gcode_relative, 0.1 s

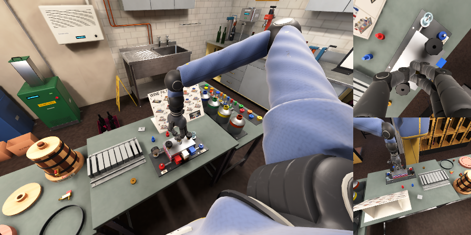R 561 -298 165, -3 -2 -100, -86 -50 4, 0, tips 0 -3 173, 15 3 174, -15 -2 171. Base. Camera 129 -49 772, 64 -36 -67, -49 -87 0

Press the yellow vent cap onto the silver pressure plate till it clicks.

M100 (thumb) 0.0 -3.9 1.6
M100 (index) 0.0 3.1 0.9
M100 (middle) 0.0 3.2 0.7
